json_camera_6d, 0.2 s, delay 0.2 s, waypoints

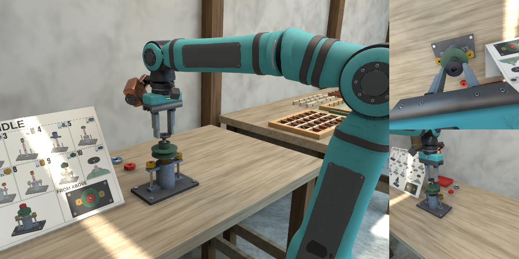R -92 8 954, 0 95 31, -75 21 -63, 41. Base. Camera 489, 0 -95 -31
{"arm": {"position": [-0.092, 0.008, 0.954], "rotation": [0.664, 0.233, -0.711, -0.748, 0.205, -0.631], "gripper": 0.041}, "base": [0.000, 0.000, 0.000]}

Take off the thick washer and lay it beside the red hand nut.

{"arm": {"position": [-0.118, -0.019, 1.014], "rotation": [0.674, 0.224, -0.704, -0.738, 0.209, -0.641], "gripper": 0.031}, "base": [-0.001, 0.000, 0.000]}
